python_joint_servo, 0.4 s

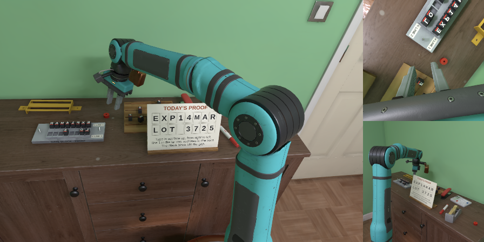R joints -39 6 97 12 70 71, 561 460 129, -3 23 -97, 59 79 17, 31. Camera -249 284 745, 76 -9 -64, -4 -99 9
arm.servo_j([-0.679, 0.099, 1.697, 0.212, 1.225, 1.242])
arm.gripper.move(0.031)

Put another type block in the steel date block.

arm.servo_j([-0.559, 0.089, 1.703, 0.131, 1.289, 0.546])
